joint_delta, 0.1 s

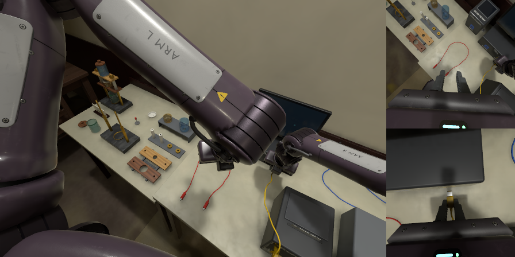R joints 80 18 -114 62 -52 -12 148, 626 -141 58, 30 -6 -95, -20 -98 0, 15. L joints 136 11 -119 126 -68 11 -133, 409 82 317, 35 20 -92, 50 -87 -1, 28. Torso joints 824. Base. Camera 130 31 735, 63 27 -73, 39 -92 0

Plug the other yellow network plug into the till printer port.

R493491499478507506490485 B500500500
